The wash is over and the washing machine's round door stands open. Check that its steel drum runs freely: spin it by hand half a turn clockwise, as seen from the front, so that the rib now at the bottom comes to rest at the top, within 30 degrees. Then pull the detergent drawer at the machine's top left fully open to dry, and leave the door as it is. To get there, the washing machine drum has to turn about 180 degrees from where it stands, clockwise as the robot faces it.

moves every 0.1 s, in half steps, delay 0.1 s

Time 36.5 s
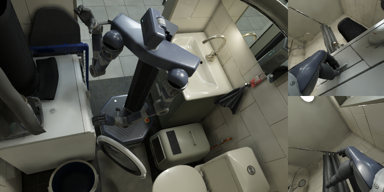C559 R471710468495459409460417539096t515488623i521606624m504606625r487607622l472604602e487824473 L490856392403517482517599504004t515464625i522445625m503444625r488444622l472448609e602828414

Lr500505498
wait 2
L497500501
L499500502
hold
L501500503
hold
L503500503
hold
L505500504
L507500505
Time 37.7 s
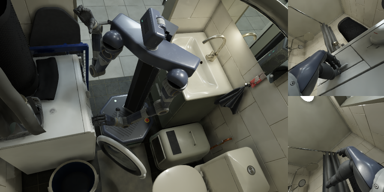C559 R470710468495459409460417539096t515488623i521606624m504606625r487607622l472604602e487824473 L490856392403517482517598504003t517464625i527446625m505445625r487445622l472448609e603828414

L509500505
L509500505
L509500505
L511500506
L512500507
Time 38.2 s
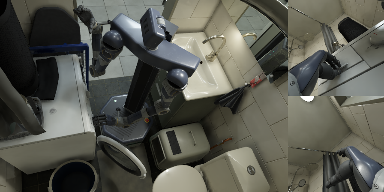C559 R470710468495459409460417539096t515488623i521606624m504606625r487607622l472604602e487824473 L491856392403517482517599504003t517464625i527446625m505445625r487445622l472448609e604827414

L512500507
L511500506t504461480i493517492r501505498
L509500505
L507500505
hold
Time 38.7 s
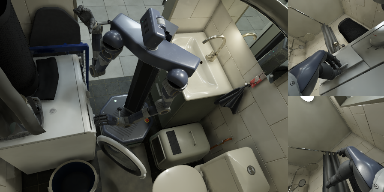C559 R470710468495459409460417539096t515488623i521606624m504606625r487607622l472604602e487824473 L493856393403517482517599504003t517464625i529447625m505445625r487445622l472448609e605827415

hold
L509502505i491517492
L512502507
L521500508
L529500508
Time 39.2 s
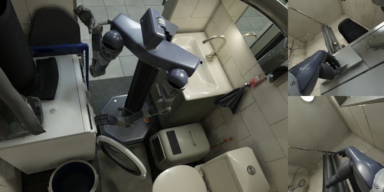C559 R470710468495459409460417539096t515488623i521606624m504606625r487607622l472604602e487824473 L495856393403517482517599504003t516464625i524446625m505445625r487445622l472448609e606827416

L538500512
L546500513
L552500515
L558500517
L560500518
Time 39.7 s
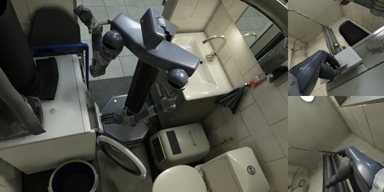C559 R470710468495459409460417539096t515488623i521606624m504606625r487607622l472604602e487824473 L506856397403517482517599504003t516464625i524446625m505445625r487445622l472448609e614826420

L560500518
L558500517
L556500516
L550500514
L543500511
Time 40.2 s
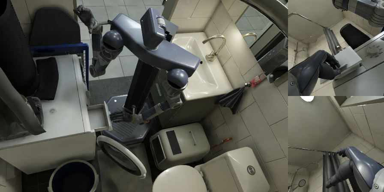C559 R470710468495459409460417539096t515488623i521606624m504606625r487607622l472604602e487824473 L521856401403517482517599504003t516464625i524446625m505445625r487445622l472448609e625822426

L533500510
L527500508
L519500505
L512500502
L508500503
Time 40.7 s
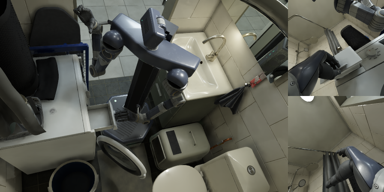C559 R471710468495459409460417539096t515488623i521606624m504606625r487607622l472604602e487824473 L528856403403517482517599504003t516464625i524446625m505445625r487445622l472448609e630819428

L506500502
L508500503
hold
hold
Li496517492
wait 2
Lt502479492i498509496m500505498r501503499
Lt500501500i500501500m500501500r500501500
L506500502t500502500i500498500m500499500r500498500l500498500
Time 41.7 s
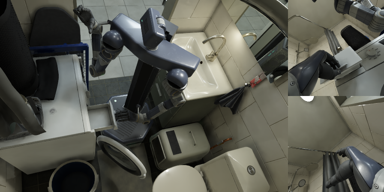C559 R470710468495459409460417539096t515488623i521606624m504606625r487607622l472604602e487824473 L529856403403517482516599504004t516464625i524446625m505445625r487445622l472448609e631819428

Lt500503500i500497500m500497500r500497500l500497500
L506502500t500505500i500496500m500496500r500496500l500495500
L508502501t500508499i500492499m500492499r500492500l499490500
L514500503t500513499i499485500m500486499r500485500l501487500
L519500505t500519499i499479500m500479500r500482500l500481501
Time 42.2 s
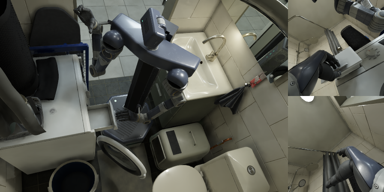C559 R471710468495459409460417539096t515488623i521606624m504606625r487607622l472604602e487824473 L530856403403517482517599503011t515467625i524442625m505441626r488442622l472444609e631819428

L527504508i498484501m500484501l500484501
L533508510499500502500i498491500m500491500r500490499l500486500
L534514511498500506500l501492499
L535520509498500506500t500501500l501495499
L530520507498500506500
